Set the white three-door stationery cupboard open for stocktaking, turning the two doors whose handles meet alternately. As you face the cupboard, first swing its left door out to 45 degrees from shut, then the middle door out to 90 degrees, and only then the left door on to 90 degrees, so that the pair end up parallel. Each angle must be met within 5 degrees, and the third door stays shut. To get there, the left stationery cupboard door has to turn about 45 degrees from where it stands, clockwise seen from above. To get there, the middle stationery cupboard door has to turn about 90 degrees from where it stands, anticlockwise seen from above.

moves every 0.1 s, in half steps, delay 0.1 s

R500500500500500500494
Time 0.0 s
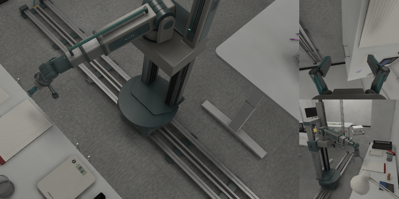C560 R392878470461592510437482424096e435820477

R508504496496506502500
R522508492490514502482
R542516483481526505500
R560522477472538506481
R575526471464548506500
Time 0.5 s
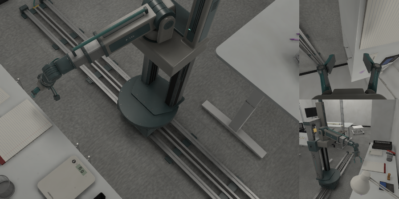C560 R396880469460591508430475432077e438821477

R585528466459552506487
R588532466458556504500
R589532464456556503500
R585532466459554503500
R579528469462550500500
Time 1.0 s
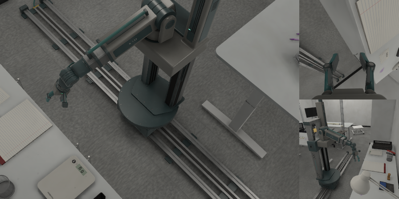C560 R414886462458590497413458474060e455826478

R566522473467540499500
R549518481474532497500
R531510487483520499500
hold
R507502498
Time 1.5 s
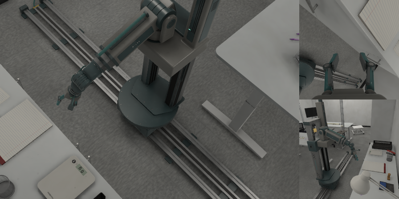C560 R426890457456589490410456505060e468830478

hold
hold
hold
B500498504
B500493515
B500486530
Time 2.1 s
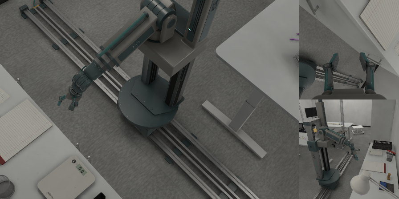C560 R427890456456589489410457505060e469830478

B500479544
B499473556
B497469565
B495467570
B494466572
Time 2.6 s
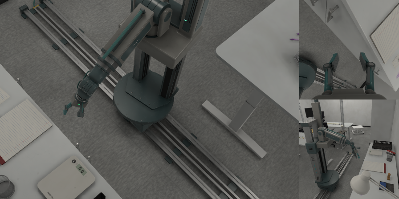C560 R437890445459589481411456488060e473830474

B492467570
B491470565
B491474557
B491480546
B493486533
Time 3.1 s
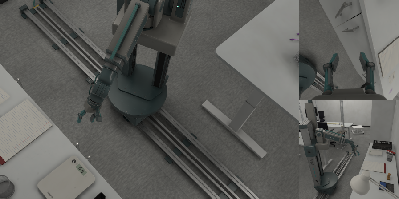C560 R454890436465589471417457466060e483830474

B497493519
hold
hold
hold
hold
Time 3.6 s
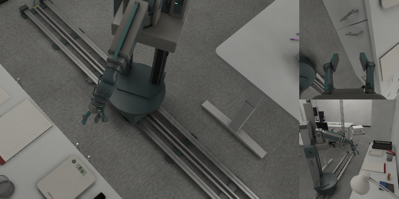C560 R459890435467589470418456462060e486830474

hold
hold
R503512484493510496497
R505526468486520491495
R510544444477534487500
R512558425470546480495
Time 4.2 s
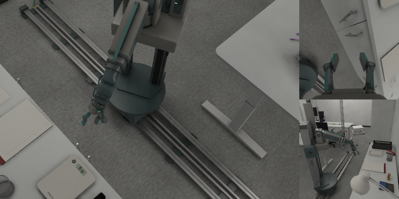C560 R459892433467589468416457468057e486832473

R512570412463554475500
R512576406462556471500
R512580406460558467500
R508582408461556466500
R501588410462554464500
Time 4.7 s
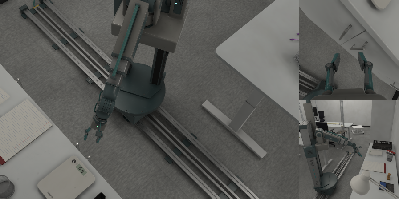C560 R462906415469585458405470511052e486846460

R494588415465550464497
R487584430474538471500
R483572445484522482484
R485558462
R486542473497504497460
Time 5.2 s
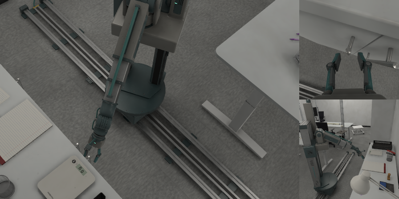C560 R460924399473582449411498545044e483864448

R491524485498502499464
hold
hold
hold
hold
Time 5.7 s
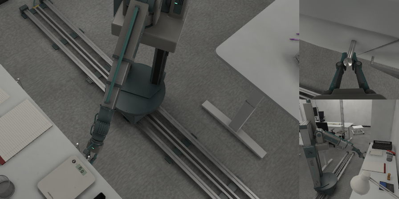C560 R459929395473581449412500547012e481870444

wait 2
R503500503
R509500508500502500500
R523500519502506501500
R539500532502510501500
R561500545501514498500
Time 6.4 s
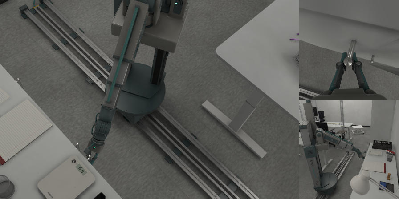C560 R460929396471581449413500549012e482870445

R583502557501518498500
R600502564501520498500
R612502565501524498500
R619502563500524497500
R621502557500526497500
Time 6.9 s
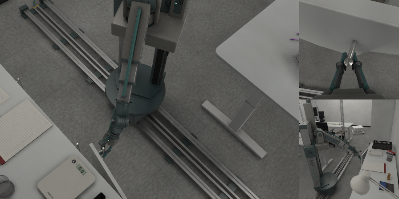C560 R479929408464581454421499561012e500869453

R624502550498526499500
R627502544500526500500
R629502538500526500500
R628502533498526499500
R631502527500526497500
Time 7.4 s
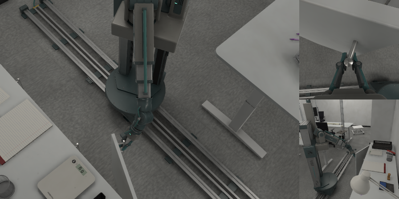C560 R505929419455581462435499576012e525868460

R633502521500526497500
R631502514500524497500
R627502508500524500500
R616502504500522500500
R601502500500520500500
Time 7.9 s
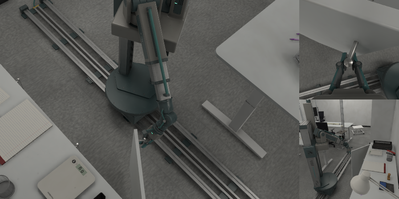C560 R532929423449581472450499587012e551869459

R577502498498514499500
R554502497500510500500
R533502498500506500500
R520502498
R511502499500502500538
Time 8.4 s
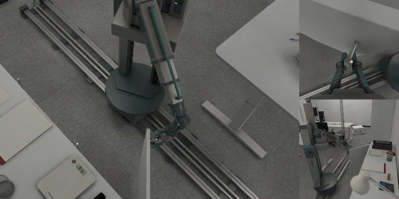C560 R545929423447581476459500591012e566869455

R507502501
hold
hold
hold
hold
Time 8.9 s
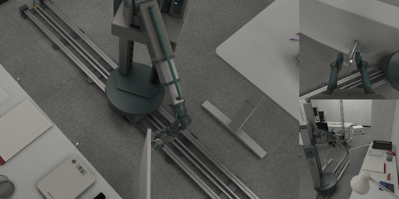C560 R546930423447581476459500591042e568870455

hold
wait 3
R507486504
R518470507500498500500
R531448513500488500500
R539432516500474500500
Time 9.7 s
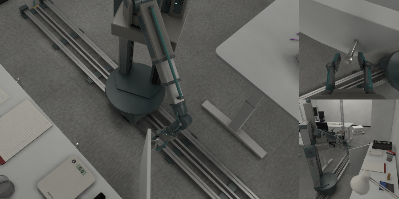C560 R547928423447581476459500591050e568868455

R537414515500458500500
R530402511500444500500
R515394507500436500500
R505394504501432498500
R494400501501436498500
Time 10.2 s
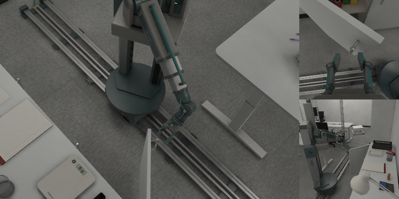C560 R554910426456581461433499574050e568851467

R487408497500442500500
R484428497500452500500
R484446497500464500500
R488468498500478500500
hold
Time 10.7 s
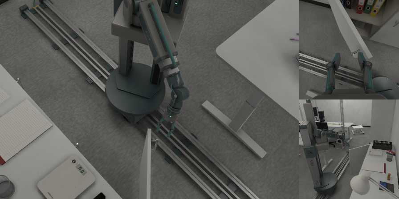C560 R552892426475582449409499542050e556835475

hold
R500500500
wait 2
B501501498
B502504492
B504508484
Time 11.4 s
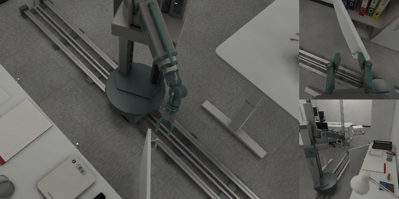C560 R551890425477582447408499538050e554833476

B506512476
B508516467
B511520459
B512525452
B512530446
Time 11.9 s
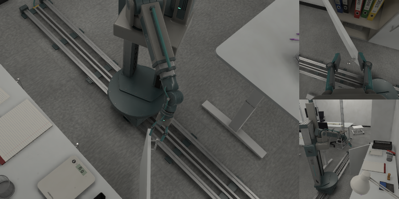C560 R542890417472582450412499548050e550833467

B512534440
B512538434
B512542429
B511546426
B508549423
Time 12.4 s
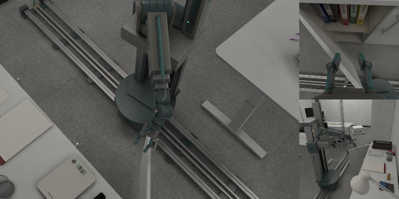C560 R522890403461582458426500567050e541833450

B505551420
B502553418
B499553418
B496553418
B492551419
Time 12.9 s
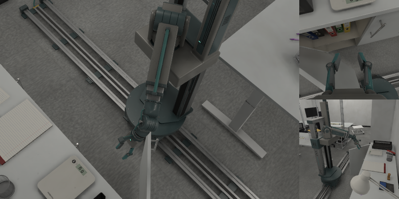C560 R499890395451582471449499586050e532833434

B490549422
B488546425
B485542428
B484538433
B485534438
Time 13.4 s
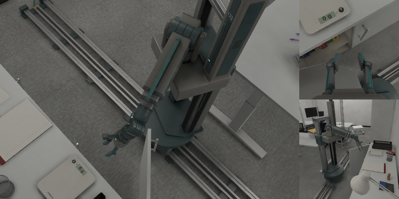C560 R481890400444582487476499597050e524833427

B485529444
B485524450
B487520458
B489516465
B491511473
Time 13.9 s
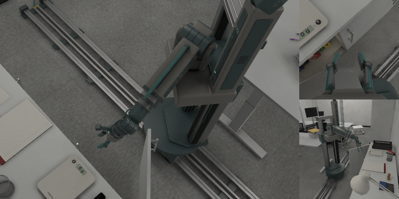C560 R474890410443582499497499600050e521833428

B494508482
B497505490
hold
hold
hold
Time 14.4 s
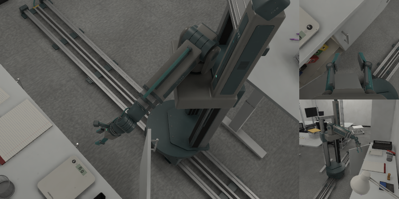C560 R472890413443582502503499600050e520833429

hold
hold
hold
R486516501500492500500
R469536506500482500500
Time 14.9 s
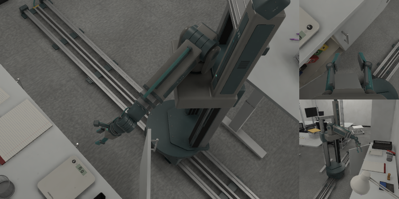C560 R472890414443582502503499600050e520833429

R448562509500468500500
R434582511498458499500
R426598509498452499500
R420604507498450499500
R419606501500450500500
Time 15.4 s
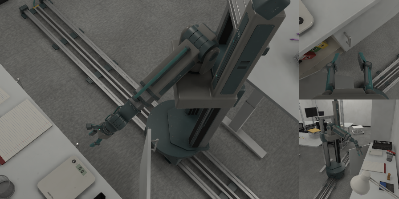C560 R461903415444582489480500598050e510844435

R423604496500454500500
R434594490500466500500
R447580485500478500486
R463560485
R475542487502496501460
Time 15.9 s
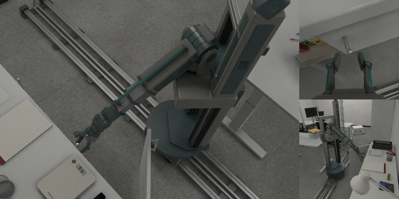C560 R446924414450582473453501588050e492863440

R485524493502498501460
R493512496500500500464
R498502499
hold
hold
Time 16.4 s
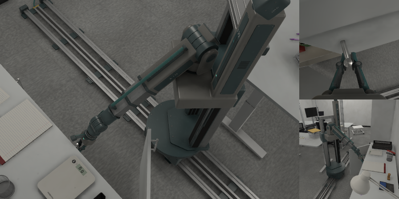C560 R442930412451582472451500587012e488869438

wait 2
R503500503500500500500
R506500508500498500500
R515500517500496500500
R524500527500492500500
R537500546501488498500
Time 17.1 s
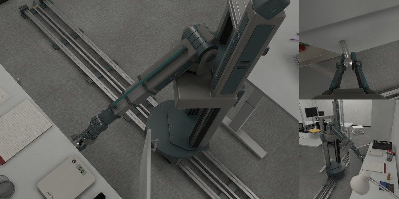C560 R444930413451582471450500586012e489869439

R551500565501484498500
R563500585501480498500
R570500604501476498500
R571500615503474500500
R568500623502472501500
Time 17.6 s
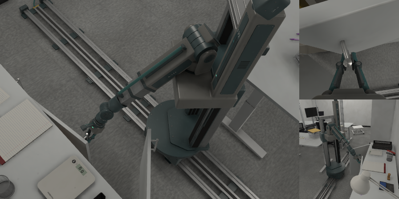C560 R455930429456583464437501578012e497867454

R561500625502472501500
R556500628502472501500
R549500630502472501500
R542500632502472501500
R535500634502472501500
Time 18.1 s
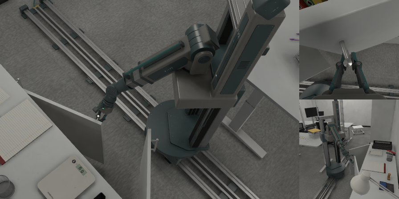C560 R467929456465582455422501563012e505866481

R529500635502472501500
R522502637502472501500
R515502639502472501500
R510502640503472500500
R501502641503472500500
